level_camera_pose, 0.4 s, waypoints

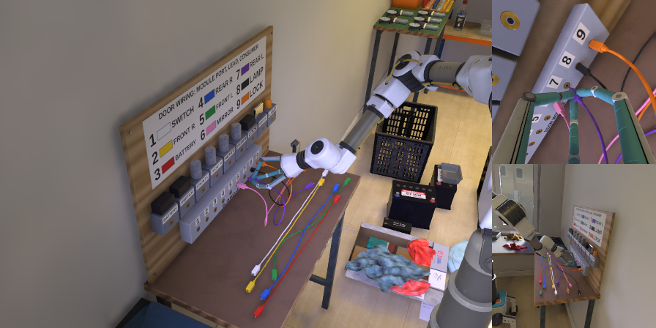R 32 942 1249, -71 60 36, 54 80 -27, 6, tips 0 -5 197, 10 6 199, -10 6 199. Base. Camera 1025, 0 58 82, 100 0 0
R508736562429560536554580473006t500500500i500500500m500500500 B500500500

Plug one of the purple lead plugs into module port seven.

R505736564428560535554580473016t500504499i469493486m532493485
